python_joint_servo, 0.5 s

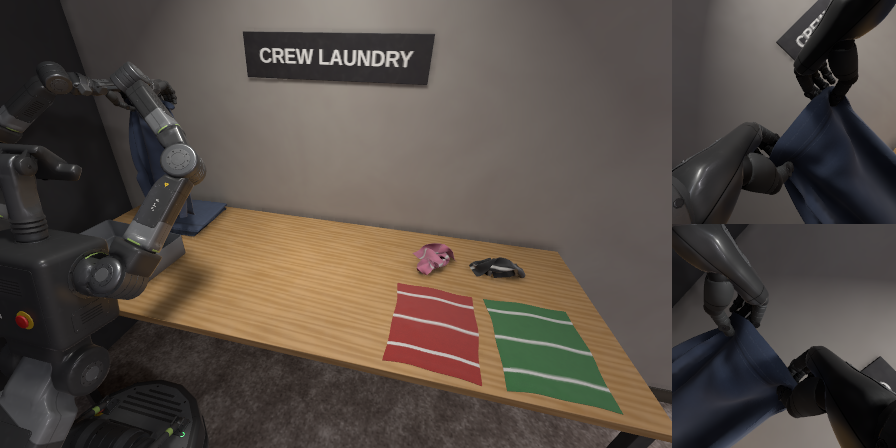R joints 144 15 -73 64 -105 75 -152, 592 -15 534, 55 7 -83, 75 39 53, 0, tips 16 48 121, 18 62 126, 3 59 125, -13 54 121, -28 55 109. L joints 150 29 -85 71 86 -69 24, 591 118 528, 55 -6 -83, -77 36 -53, 1, tips 18 -46 121, 23 -63 126, 4 -60 125, -13 -55 121, -27 -57 109. Torso joints 157. Base. Camera -383 -871 733, 85 19 -50, 23 -97 2
right.servo_j([2.516, 0.269, -1.275, 1.115, -1.829, 1.304, -2.659])
right.gripper.move(0.000)
right.move_thumb(0.016, 0.048, 0.121)
right.move_index(0.018, 0.062, 0.126)
right.move_middle(0.003, 0.059, 0.125)
right.move_ring(-0.013, 0.054, 0.121)
right.move_little(-0.028, 0.055, 0.109)
left.servo_j([2.617, 0.504, -1.481, 1.241, 1.507, -1.206, 0.423])
left.gripper.move(0.001)
left.move_thumb(0.018, -0.046, 0.121)
left.move_index(0.023, -0.063, 0.126)
left.move_middle(0.004, -0.060, 0.125)
left.move_ring(-0.013, -0.055, 0.121)
left.move_little(-0.027, -0.057, 0.109)
torso.move(0.157)
base.move(0.000, 0.000, 0.000)

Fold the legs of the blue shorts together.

right.servo_j([2.516, 0.274, -1.275, 1.118, -1.830, 1.304, -2.659])
right.move_thumb(0.019, 0.070, 0.108)
right.move_index(0.019, 0.040, 0.117)
right.move_middle(0.004, 0.050, 0.121)
right.move_little(-0.028, 0.056, 0.109)
left.servo_j([2.618, 0.501, -1.481, 1.240, 1.506, -1.208, 0.422])
left.gripper.move(0.000)
left.move_thumb(0.019, -0.069, 0.108)
left.move_index(0.020, -0.041, 0.118)
left.move_middle(0.005, -0.051, 0.121)
base.move(-0.027, -0.076, -0.004)
